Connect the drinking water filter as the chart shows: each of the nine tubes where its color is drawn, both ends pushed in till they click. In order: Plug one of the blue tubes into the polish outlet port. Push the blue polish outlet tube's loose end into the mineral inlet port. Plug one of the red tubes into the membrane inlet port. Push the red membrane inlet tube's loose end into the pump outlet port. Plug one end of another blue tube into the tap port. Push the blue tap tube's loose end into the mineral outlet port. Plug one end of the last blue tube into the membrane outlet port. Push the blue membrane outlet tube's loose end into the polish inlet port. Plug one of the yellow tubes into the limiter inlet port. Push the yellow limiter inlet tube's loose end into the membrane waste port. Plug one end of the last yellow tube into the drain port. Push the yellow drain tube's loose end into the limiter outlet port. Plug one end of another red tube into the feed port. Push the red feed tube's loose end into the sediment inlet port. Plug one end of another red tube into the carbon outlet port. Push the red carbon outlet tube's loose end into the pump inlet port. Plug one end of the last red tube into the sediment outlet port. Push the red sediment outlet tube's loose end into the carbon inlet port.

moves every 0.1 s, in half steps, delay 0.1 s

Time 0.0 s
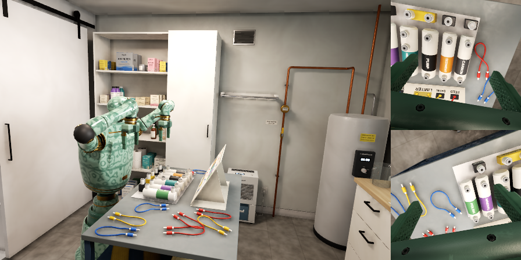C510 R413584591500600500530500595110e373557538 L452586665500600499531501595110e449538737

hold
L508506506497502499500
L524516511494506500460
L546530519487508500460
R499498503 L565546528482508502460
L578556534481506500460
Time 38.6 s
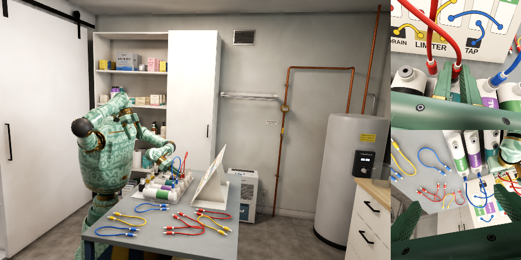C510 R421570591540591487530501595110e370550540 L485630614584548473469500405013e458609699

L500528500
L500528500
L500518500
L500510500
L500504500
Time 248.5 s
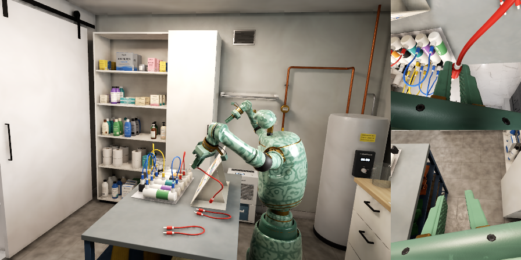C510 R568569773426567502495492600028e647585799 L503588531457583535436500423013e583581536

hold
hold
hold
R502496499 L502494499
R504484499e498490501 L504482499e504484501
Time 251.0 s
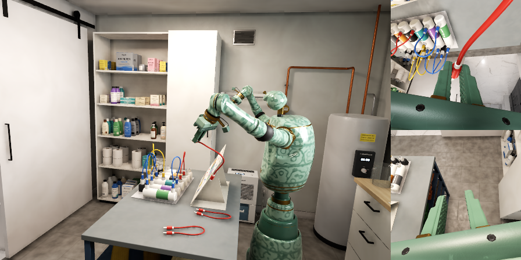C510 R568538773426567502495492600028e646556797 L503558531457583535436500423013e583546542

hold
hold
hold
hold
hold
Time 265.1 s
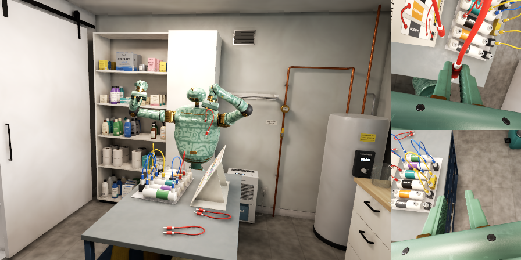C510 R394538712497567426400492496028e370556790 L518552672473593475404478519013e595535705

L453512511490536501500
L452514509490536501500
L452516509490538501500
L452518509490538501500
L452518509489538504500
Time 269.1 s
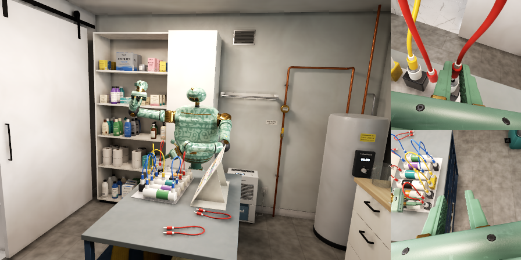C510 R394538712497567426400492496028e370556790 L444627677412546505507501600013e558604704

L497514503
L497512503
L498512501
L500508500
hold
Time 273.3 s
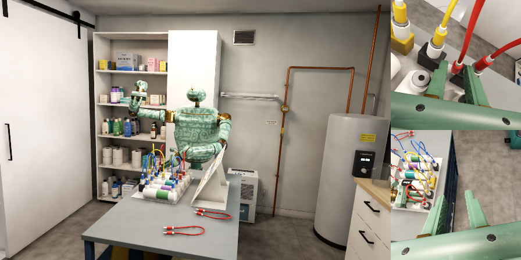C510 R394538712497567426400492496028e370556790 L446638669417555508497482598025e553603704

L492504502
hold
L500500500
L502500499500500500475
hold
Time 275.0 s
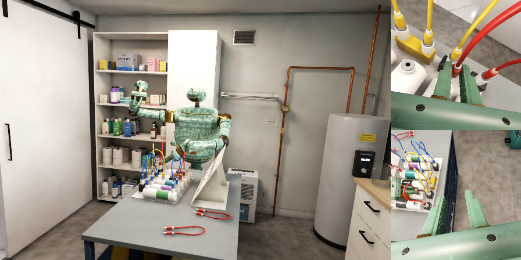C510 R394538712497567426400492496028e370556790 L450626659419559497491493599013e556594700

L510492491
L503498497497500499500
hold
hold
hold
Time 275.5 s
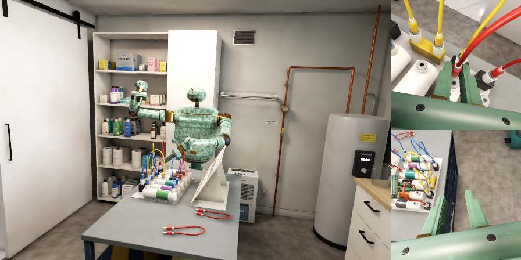C510 R394538712497567426400492496028e370556790 L452624656421561493490499600013e558592699

hold
L506506505
L509514510
L509518510
L505516509
L502516506
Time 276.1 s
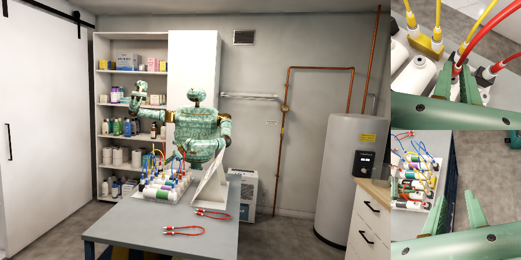C510 R394538712497567426400492496028e370556790 L454627658421561493490499600013e559594699

L499514503
L498512501
L500510500
L500508500
hold
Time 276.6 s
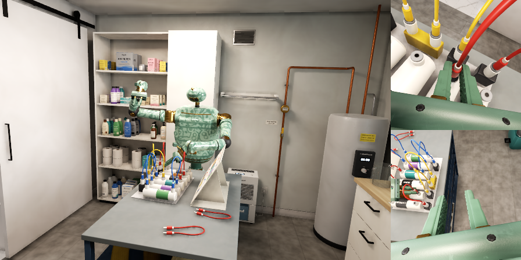C510 R394537712497567426400492496028e370556790 L454630658421560493490499600013e559596700

hold
L500512500
L500520500
L500526500
L500528500
L500526500
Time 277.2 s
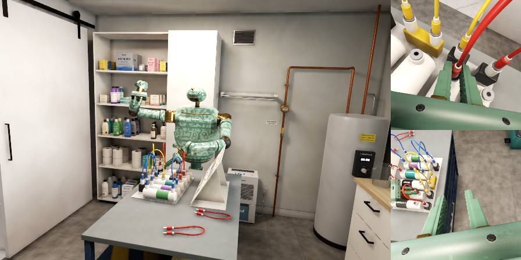C510 R394537712497567426400492496028e370556790 L454632658420560493491499600013e559597701

hold
L500510500
L500502500
L500500500
hold
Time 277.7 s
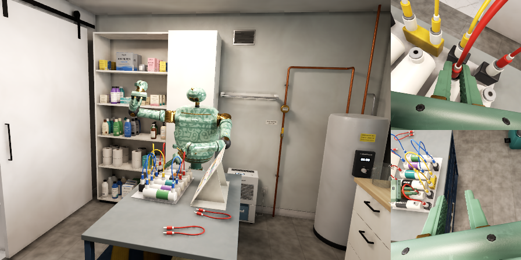C510 R394538712497567426400492496028e370556790 L454633658420560493490499600013e559597701

hold
L501500502500500500515
hold
hold
L500498500
L503496501
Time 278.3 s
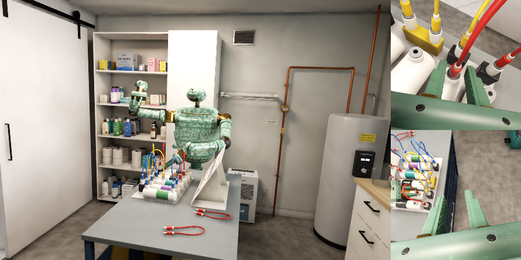C510 R394538712497567426400492496028e370556790 L454633658421560493490499600028e559597701

L515486502e516502499
L532474502
L546464507
L547458508
L528458514500502500500
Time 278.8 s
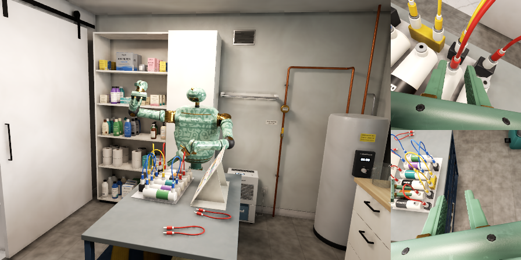C510 R394537712497567426400492496028e370556790 L462626659421560493490499600028e568596700

L505458517500504500500
L491454519500510500500
L490446520499514503500
L490438520499516503500
L491432518499516503500
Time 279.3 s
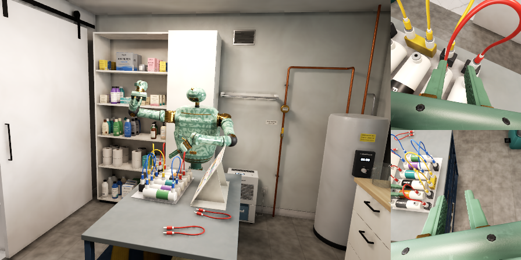C510 R393538712497567426400492496028e370556790 L461614663420560498497500600028e570591698

L492426513498514501500
L495422506498510501500
L497418499
L498420494
L497426490502498499500
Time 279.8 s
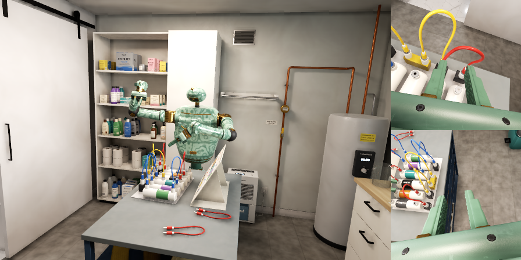C510 R394538712497567426400492496028e370556790 L460594665419559504506501600028e567580695

L496432487502494499500
L495442483502490499500
L490452482502488499500
L486462481501486497500
L484472484501486497500
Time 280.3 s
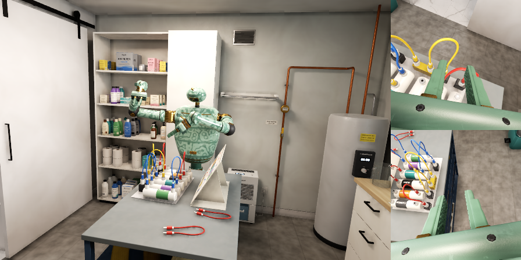C510 R394538712497567426400492496028e370556790 L457578661420560499497499600028e562568693

L483482486500488500500
L484490488500490500500
L487494493
L491498499
hold
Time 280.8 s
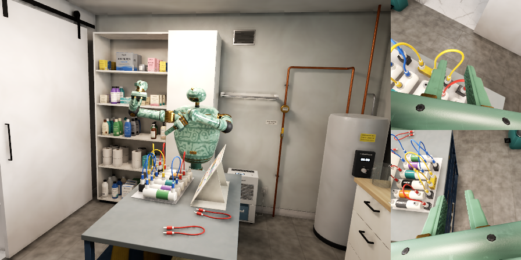C510 R394538712497567426400492496028e370556790 L454575658421560494491499600028e559566694

L500500500
hold
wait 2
B500504500
B500512500
L504498501 B500521501
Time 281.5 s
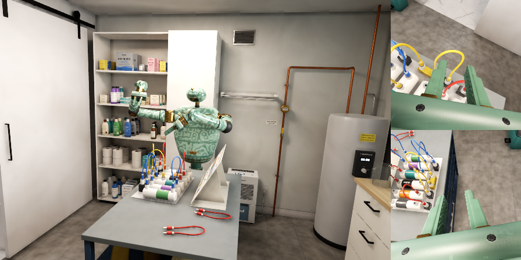C510 R394538712497567426400492496028e370556790 L454576658421561493491499600028e559566693

L508498500500498500500 B499529501
B499536502
B499543502
B500549502
B500555502
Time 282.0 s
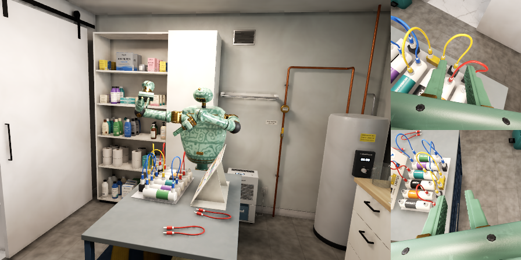C510 R410538708498567426400492496028e387556786 L471575655421561492489499599028e576565691

B499560502
B499563502
B499565502
B499566503
B499566503
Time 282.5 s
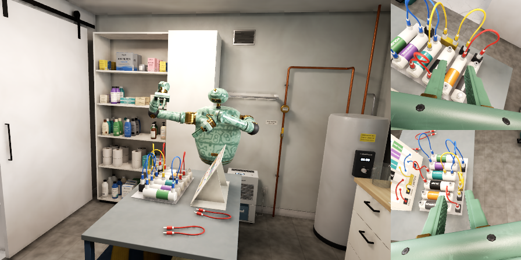C510 R442537701498567426400492495028e418556779 L503575648421561492489499599028e607565685

B499564502
B499562502
B499558502
B499554502
B499548502
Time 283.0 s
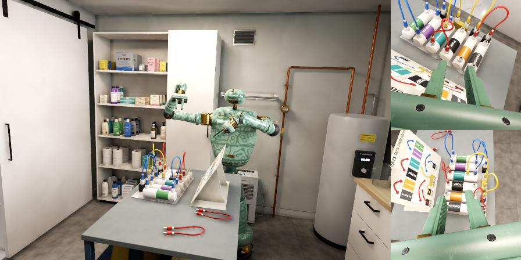C510 R476537694499567426401492494028e450556772 L537575642421561491488499599028e641565679

B499540502
B499533502
B500525501
B500517500
hold
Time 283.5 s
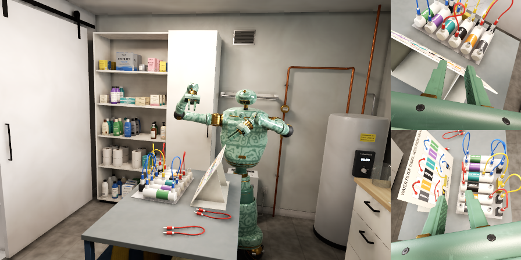C510 R496537690499567426401492494028e470556767 L558575638421561491487499599028e661565676

B500503498
B500504492
B501508485
B501512478
B502516471
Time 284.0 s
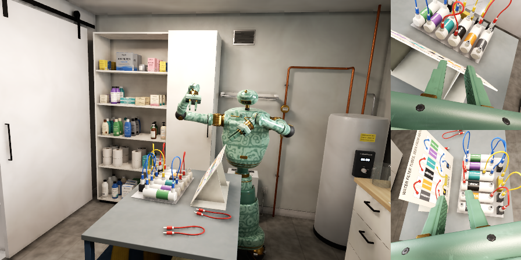C510 R497538692498567426400492496028e474556770 L557576639421561492489499599028e662565674

B502520464
B502523458
B503527451
B504530446
B504533440
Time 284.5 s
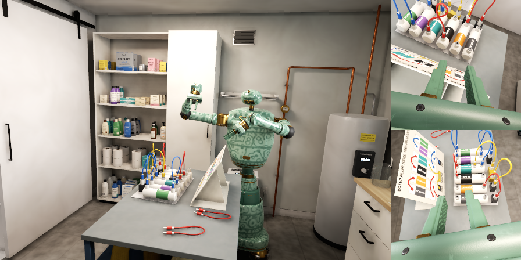C510 R497538707486567427401492512028e488556790 L548575645421561505505499600028e656565662

B505535436
B505538431
B505540427
B506542424
B507545420
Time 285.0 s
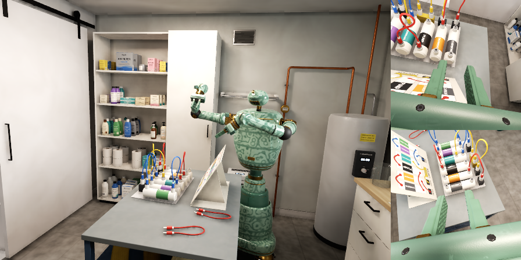C510 R501538730468567433407492536028e514556814 L535575657424561525530499595028e644565647

B506546418
B507546416
B507547415
B507548414
B507548413
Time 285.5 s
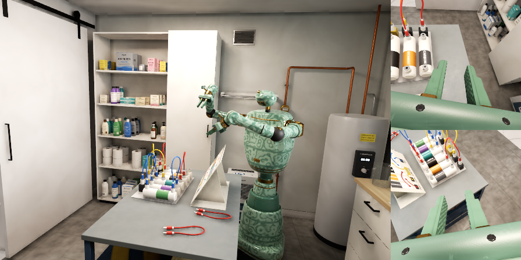C510 R514538756449567446422492563028e552556832 L524576676436561546558499582028e624565633

B507548413
B507547415
B507546416
B507546417
B506544420
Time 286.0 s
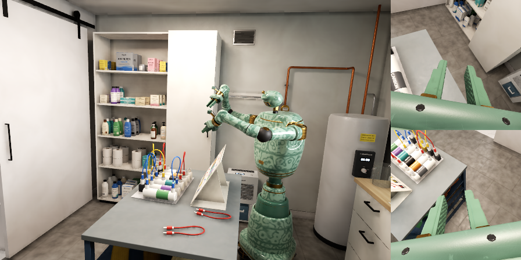C510 R535538778435567465446492584028e594556838 L519575699453561564580499560028e601565626

B506542425
B506541427
B505537432
B505535436
B504533441
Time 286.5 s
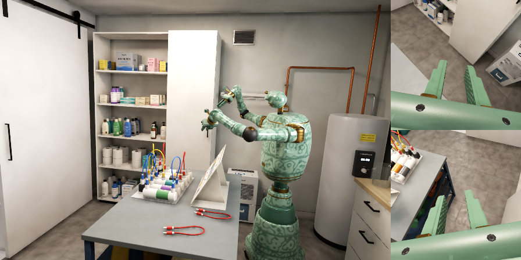C510 R557538790428567483470492595028e629556833 L521576718472561574593499536028e581565626

B503529448
B503526453
B503523459
B502519465
B501515472
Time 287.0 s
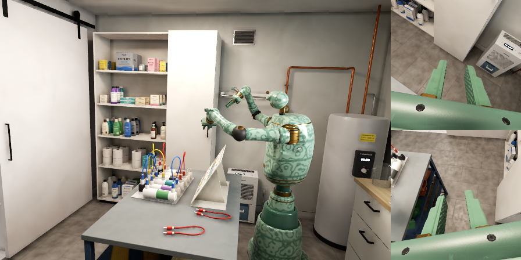C510 R573538795426567496487492599028e650556825 L525575730486561578598499519028e568565629

B501512479
B501508486
hold
hold
hold
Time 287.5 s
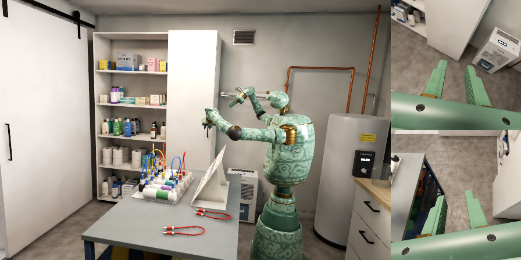C510 R578538795426567500493492599028e655556822 L526576734490561579599499513028e565565630

hold
hold
hold
hold
L505496488502492493500
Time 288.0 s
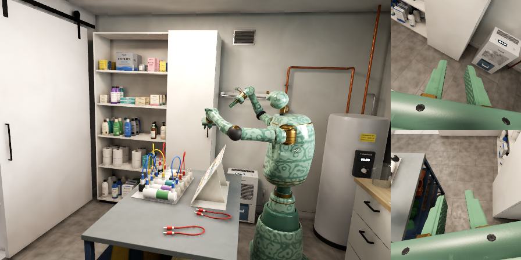C510 R578538796426567500493492599028e655556822 L526575734490561579599499513028e565565630

L507492475503482484500
L510486451504476480500
L515480433505474477500
L517476415507472475500
L518474404508472472500
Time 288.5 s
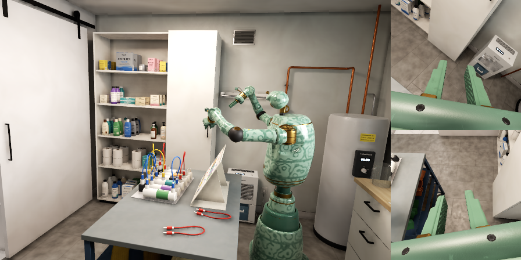C510 R578538796426567500493492599028e655556822 L529572723485560579594483531028e566566615

L516474397508472472500
L515474393507472475500
L512474391507474475500
L510476392509476476500
L508478391509474476500
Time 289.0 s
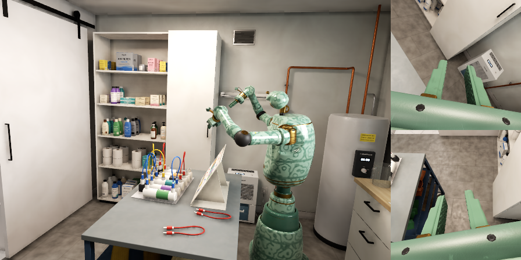C510 R578538796426567500493492599028e655556822 L532566698479558579578462549028e571567596

L507478389509474476500
L507480387509476474500
L505482387509476476500
L503484390509476476500
L501484389511474476500
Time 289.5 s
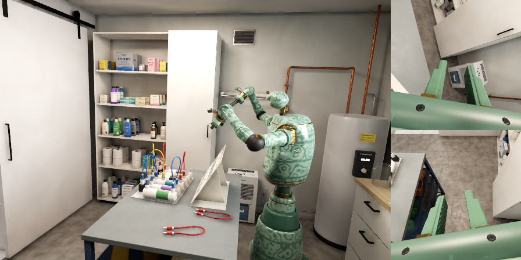C510 R578538796426567500493492599028e655556822 L533561668472556578555442561028e584568574

L498486385511474474500
L496488386511474474500
L494490389513474475500
L494494389513472475500
L495496390511474476500
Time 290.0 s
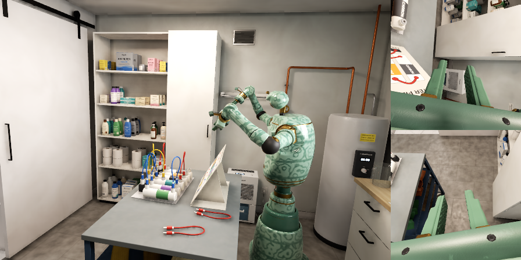C510 R578538796426567500493492599028e655556822 L532558636466554577521425563028e604566558

L492498394511474476500
L491500396513474473500
L490504400513474473500
L490506402511472476500
L489508405511472476500
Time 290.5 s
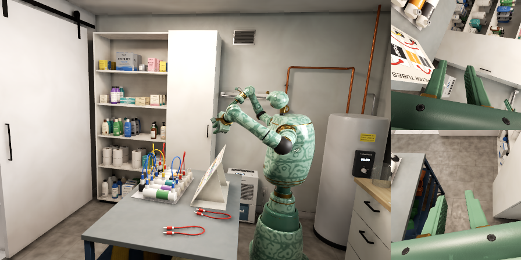C510 R578538796426567500493492599028e655556822 L530558611461554574491417556028e612564554

L488512407511472476500
L486516410511472476500
L488518416511472476500
L488518420511472476500
L486522421511472476500
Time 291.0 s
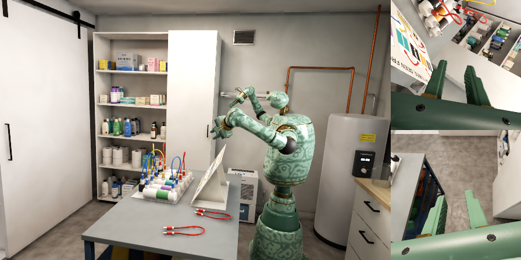C510 R578538795426567500493492599028e655556822 L527562587455556570460418540028e616564552

L485524425512472477500
L486528429512472477500
L487532433511472476500
L487534437511470476500
L488536441512470477500
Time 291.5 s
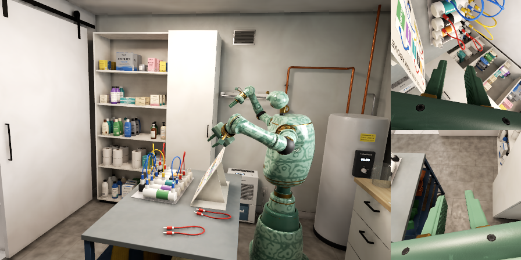C510 R578537795426567500493492599028e655556822 L523569567451558565435426517028e613564554

L487540443510470478500
L488542447510470478500
L489544453510470478500
L489546457510470478500
L489548459510470478500
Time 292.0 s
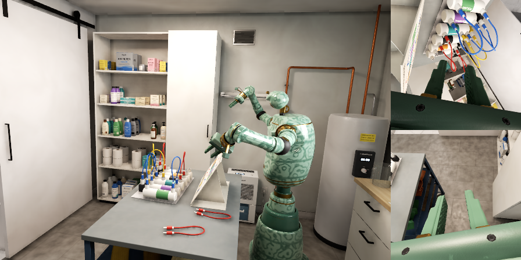C510 R578538796426567500493492599028e655556822 L519581551447563557419443487028e608566556

L491552463509468481500
L490556469509468481500
L493556471509468481500
L493558477509468481500
L494562481509468481500
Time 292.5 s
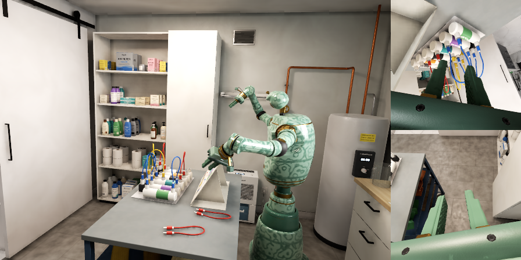C510 R578537795426567500493492599028e655556822 L517594543444568548417460461028e606568557

L497564484509466482500
L499566490509466482500
L500568494509466482500
L499570498509466482500
L501572504507466483500
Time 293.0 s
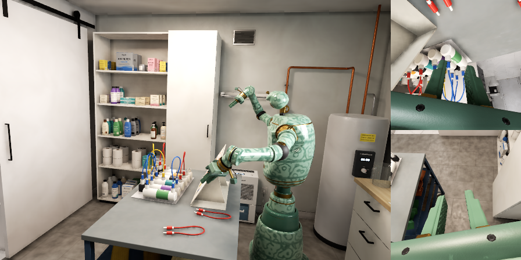C510 R578537795426567500493492599028e655556822 L515613540444574536430480432028e609574556

L502570508508466485500
L505568509508466487500
L505568511507466487500
L506564513506464486500e510500497
L507556515507464487500
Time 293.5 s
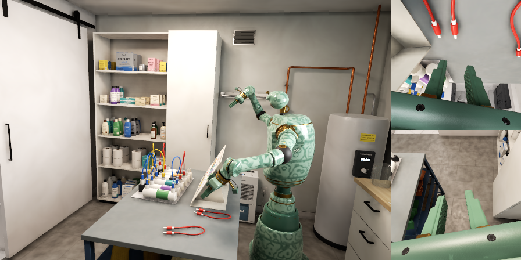C510 R578538795426567500493492599028e655556822 L516631541444579525450492414028e613576555

L505544511505470490500
L506532506504478492500
L503516503503488497500
hold
hold
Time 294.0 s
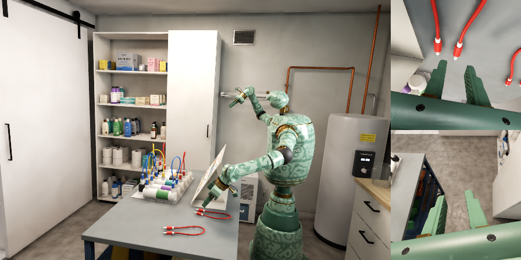C510 R578538796426567500493492599028e655556822 L517641544446583516471500404028e614577554

hold
L494510500
L486524502501498502500
L481536506501498504500
L481540506501498504500
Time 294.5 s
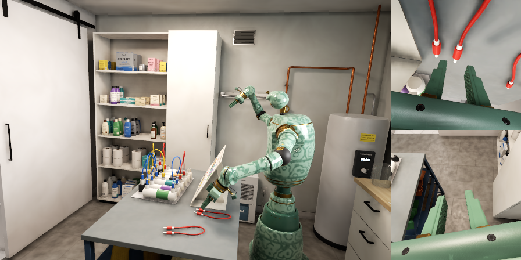C510 R578538796426567500493492599028e656556822 L515645544445582516472500404028e612579555

L487532504
L494518502
L498512501
L499512498
L498512501501500502500
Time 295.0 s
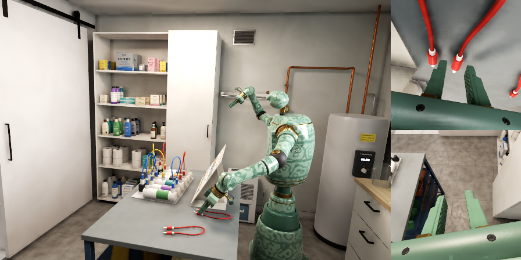C510 R578537796426567500493492599028e655556822 L512652545444581516473500404028e608584559

L498512501
L500512500
L500510500
L500510500
L498510501
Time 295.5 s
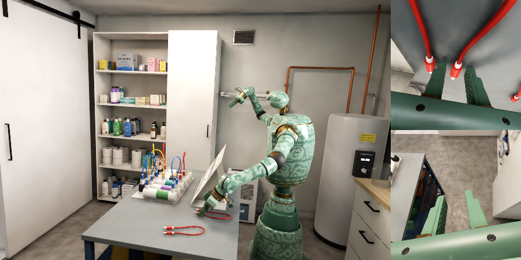C510 R578538796426567500493492599028e655556822 L512655545444581516473500404028e607586560

hold
hold
hold
L500506500499500498472
hold
hold
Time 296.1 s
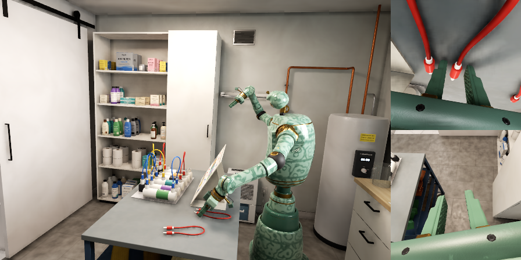C510 R578538796426567500493492599028e655556822 L512655545444581516473500404014e607586560

hold
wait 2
L497488499
L496464495503502501500
L491432486505506503500
L488412476509510501500
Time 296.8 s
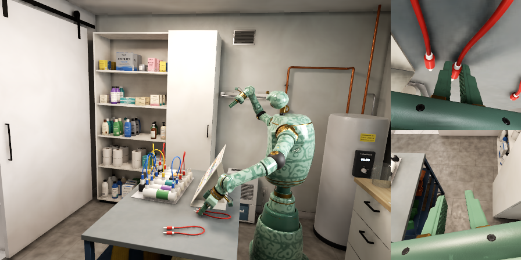C510 R578538795426567500493492599028e655556822 L511652544444581517472500404013e607585559

L491400471509508501500
L494398475507506502500
L500396481504504501500
L503396489503504501500
L505396494
